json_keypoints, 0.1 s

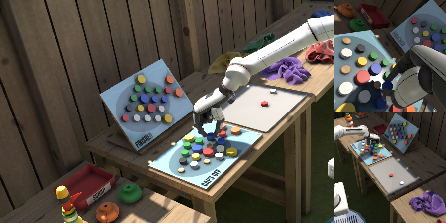R 534 440 886, 1 -2 -100, 80 60 0, 11, tips 22 45 176, 22 90 177, 9 64 89, -14 61 80, -31 59 73. Base. Camera -575 1289 1764, 75 -46 -47, -58 -80 -16
{"arm": {"points": [532.9, 442.4, 1006.0, 521.7, 431.1, 886.1, 546.6, 449.9, 886.0], "thumb": [21.8, 44.5, 176.1], "index": [21.7, 89.9, 177.3], "middle": [9.4, 64.2, 89.3], "ring": [-14.1, 61.4, 79.7], "little": [-31.1, 59.2, 72.6]}, "base": [0.0, 0.0, 0.000]}

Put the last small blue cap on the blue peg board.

{"arm": {"points": [527.6, 457.7, 1002.8, 520.3, 451.4, 882.8, 535.9, 464.0, 882.9], "thumb": [22.7, 55.2, 173.2], "index": [23.0, 79.9, 175.1], "middle": [9.4, 64.3, 89.3], "ring": [-14.3, 61.8, 79.2], "little": [-30.6, 59.1, 72.7]}, "base": [0.1, -0.1, 0.000]}
